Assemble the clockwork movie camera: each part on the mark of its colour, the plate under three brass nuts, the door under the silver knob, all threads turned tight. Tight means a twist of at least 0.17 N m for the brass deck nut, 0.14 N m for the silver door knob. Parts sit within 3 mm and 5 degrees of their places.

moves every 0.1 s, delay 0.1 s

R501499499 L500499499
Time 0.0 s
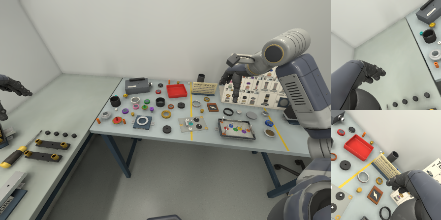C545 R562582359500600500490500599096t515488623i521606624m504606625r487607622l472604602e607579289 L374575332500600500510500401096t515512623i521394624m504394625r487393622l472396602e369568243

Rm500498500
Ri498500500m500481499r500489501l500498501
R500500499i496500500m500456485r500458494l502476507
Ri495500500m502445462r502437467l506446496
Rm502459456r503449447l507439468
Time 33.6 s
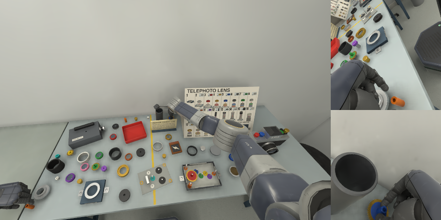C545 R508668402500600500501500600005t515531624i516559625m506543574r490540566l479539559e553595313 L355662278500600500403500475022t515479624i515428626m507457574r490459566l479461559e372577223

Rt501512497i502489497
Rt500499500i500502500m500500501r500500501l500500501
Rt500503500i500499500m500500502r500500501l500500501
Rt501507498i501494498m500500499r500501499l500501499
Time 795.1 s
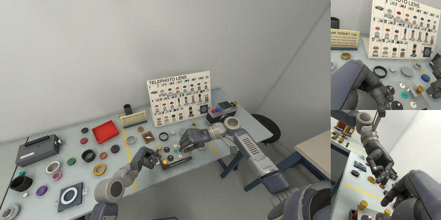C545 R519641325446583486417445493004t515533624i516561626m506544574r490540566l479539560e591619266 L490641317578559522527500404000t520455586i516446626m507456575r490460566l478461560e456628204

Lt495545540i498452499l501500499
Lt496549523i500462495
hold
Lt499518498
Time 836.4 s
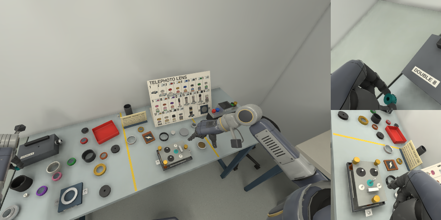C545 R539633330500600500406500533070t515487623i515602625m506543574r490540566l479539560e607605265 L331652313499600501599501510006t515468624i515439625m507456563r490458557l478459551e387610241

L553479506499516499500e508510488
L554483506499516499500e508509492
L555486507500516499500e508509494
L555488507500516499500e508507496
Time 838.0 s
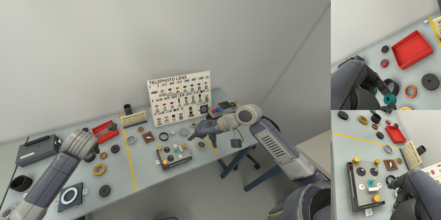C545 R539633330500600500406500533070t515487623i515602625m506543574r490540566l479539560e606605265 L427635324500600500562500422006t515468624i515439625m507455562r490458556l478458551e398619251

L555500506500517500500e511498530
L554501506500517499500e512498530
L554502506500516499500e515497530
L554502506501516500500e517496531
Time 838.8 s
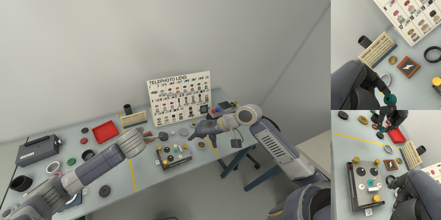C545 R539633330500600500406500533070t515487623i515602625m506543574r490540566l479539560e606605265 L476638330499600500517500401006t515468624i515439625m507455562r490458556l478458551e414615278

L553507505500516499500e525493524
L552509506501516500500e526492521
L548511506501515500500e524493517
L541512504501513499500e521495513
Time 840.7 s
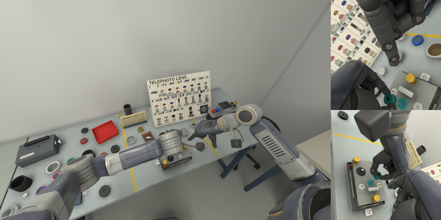C545 R539633330500600500406500533070t515487623i515602625m506543574r490540566l479539560e606605265 L511648334500600500480500402006t515468624i515439625m507455562r490458556l478458551e430612290

L499504501
L499505499
L498505499
L498505499
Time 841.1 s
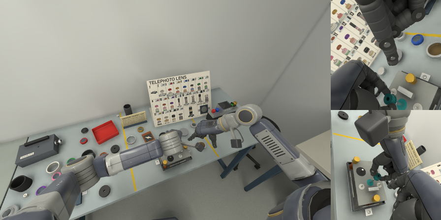C545 R539633330500600500406500533070t515487623i515602625m506543574r490540566l479539560e606605265 L511650335500600500479500402006t515468624i515439625m507455562r490458556l478458551e430612289

L499505499
L499505499
L499505498
L499505498
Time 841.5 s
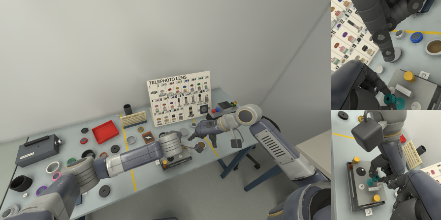C545 R539633330500600500406500533070t515487623i515602625m506543574r490540566l479539560e606605265 L511652335500600500480500402006t515468624i515439625m507455562r490458556l478458551e430613288

L499505499t500493498i501509497
L499505499
L499505499
L499505499
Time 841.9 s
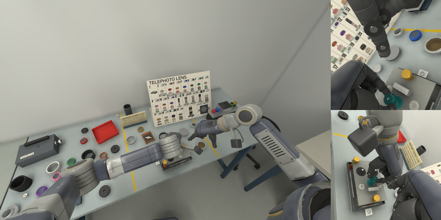C545 R539633330500600500406500533070t515487623i515602625m506543574r490540566l479539560e606605265 L511655335500600500480500402006t515468624i516439625m507455562r490458556l478458551e430614287

L499505499
L499505499
L499505498
L499505498
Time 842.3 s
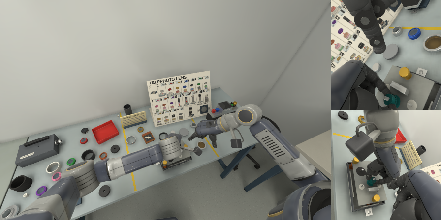C545 R539633330500600500406500533070t515487623i515602625m506543574r490540566l479539560e606605265 L511657335500600500480500402006t515468624i516440625m507455562r490458556l478458551e430615286

L499504499e499498501
hold
hold
hold
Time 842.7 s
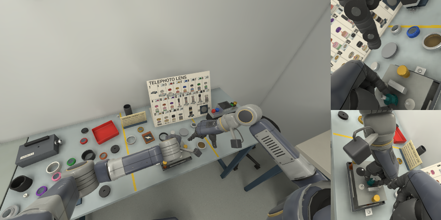C545 R538633330500600500405500533070t515487623i515602625m506543574r490540566l479539560e606605265 L511659335500600500480500402006t515468624i516440625m507455562r490458556l478458551e430615286

Lt501496499i501504499
Lt500501500i500501500
Lt500502500i500498500
Lt500503500i500497500
Lt500503500i500496500
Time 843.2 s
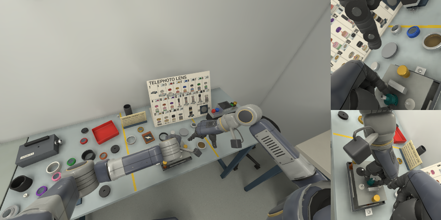C545 R539633330500600500406500533070t515487623i515602625m506543574r490540566l479539560e606605265 L511659335500600500480500402009t515470624i516438625m507455562r490458556l478458551e430615286

hold
Lm500501505r500500503l500501502
Li499499500m500502507r500501504l501502505
Lm499501508r500502507l500501504
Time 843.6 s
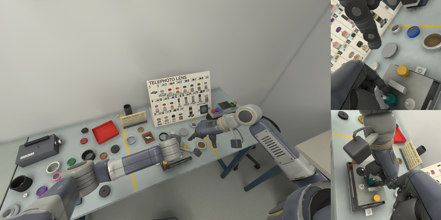C545 R539633330500600500406500533070t515487623i515602625m506543574r490540566l479539560e606605265 L511659335500600500480500402013t515472624i515434625m507456565r490458558l478459552e430615286

Li500499500m499500506r500500504
L499496499m499500505r500499503l500500502
L499491499m500500502r500500502
L499486499m500500502r500500502
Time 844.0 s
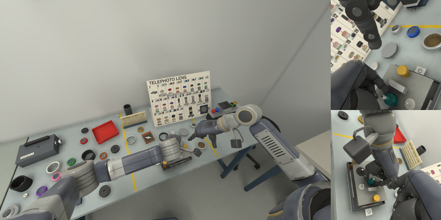C545 R539633330500600500406500533070t515487623i515602625m506543574r490540566l479539560e606605265 L511658335500600500480500402013t515473624i515433626m506457573r490458563l478460557e430614287

L500483499l501500502
L500485499r500500501
Lr500501501
Lm500500501l500501501
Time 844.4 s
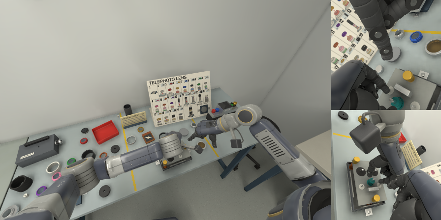C545 R539633330500600500406500533070t515487623i515602625m506543574r490540566l479539560e606605265 L511652335500600500480500402013t515473624i515433626m506457574r490459565l479460559e430613288

Lr500501501
hold
L495495497500499500500t500506500i499495500
L487486495500496500500
L474482492500492500500i500496500e486501496
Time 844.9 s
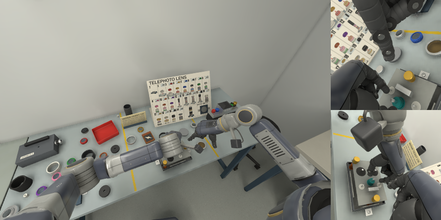C545 R539633330500600500406500533070t515487623i515602625m506543574r490540566l479539560e606605265 L510651334500600500480500402014t515474624i515432626m506457574r490460566l478461559e429613288

L459484488500487500500e478505488
L449488485500483500500e475510479
L446492484500481500500e475511474
L445496483500481500500e476511470
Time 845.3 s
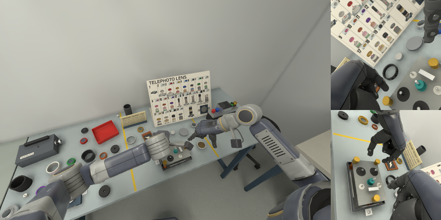C545 R539633330500600500406500533070t515487623i515602625m506543574r490540566l479539560e606605265 L492644329500600500502500400021t515478624i515428626m506457574r490460566l478461559e418617279

L445498483500482501500e477511467
L446500484500482501500e479510466
L446501484499481500500e480508464
L445501484499481500500e481505462
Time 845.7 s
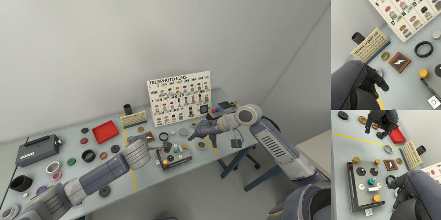C545 R539633330500600500406500533070t515487623i515602625m506543574r490540566l479539560e606605265 L468643323500600501530501405021t515478624i515428626m506457574r490460566l478461559e408621264

L445502483500482501500e481502462
L445503483500482501500e482500462
L446504484499482501500e484498463
L446504484499482500500e486495464
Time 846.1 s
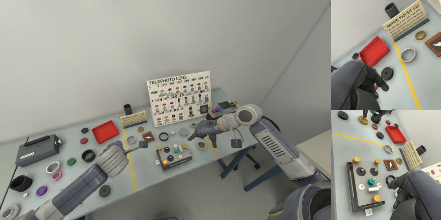C545 R539633330500600500406500533070t515487623i515602625m506543574r490540566l479539560e606605265 L447644317500600501552500415021t515478624i515428626m506457574r490460566l478461559e402622250

L446504484500481500500e487494464
L446505484500481501500e490493466
L446505484500482501500e493492468
L447506484500482500500e496493469
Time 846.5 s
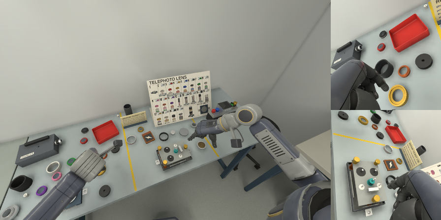C545 R539633330500600500406500533070t515487623i515602625m506543574r490540566l479539560e606605265 L420647310500600500576500435021t515478624i515428626m506457574r490460566l478461559e395618230

L447507484500482500500e499494473
L447507485500482500500e501495477
L447507485500482500500e502496481
L447507484500482501500e502497485
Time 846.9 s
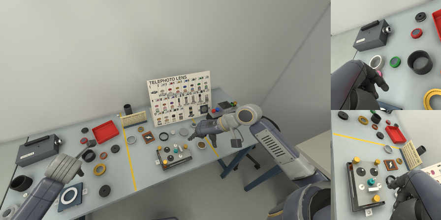C545 R539633330500600500406500533070t515487623i515602625m506543574r490540566l479539560e606605265 L396650304501600501591500459021t515478624i515428626m506457574r490460566l478461559e395616219

L447508484500482501500e502498489
L448509484500482500500e501498494
L448510484500482500500e500498497
L448512485500482501500e499499501
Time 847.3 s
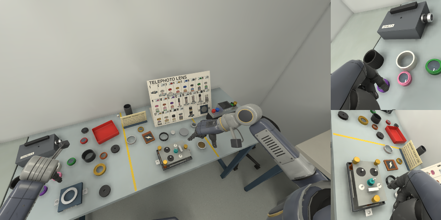C545 R539633330500600500406500533070t515487623i515602625m506543574r490540566l479539560e606605265 L373654297501600500599499485021t515478624i515428626m506457574r490460566l478461559e396615215

L448513485500482501500e497499504
L451514485500483500500e495498507
L456515487500485500500e494497508
L465516489500488501500e495498508
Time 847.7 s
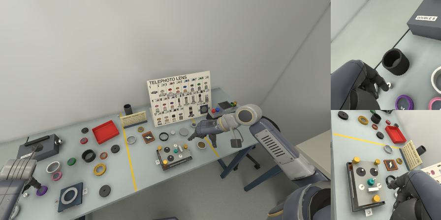C545 R539633330500600500406500533070t515487623i515602625m506543574r490540566l479539560e606605265 L350660291501600500599499512021t515478624i515428626m506457574r490460566l478461559e394614218

L477516492500492501500
L487512495500496501500
L496506498
hold
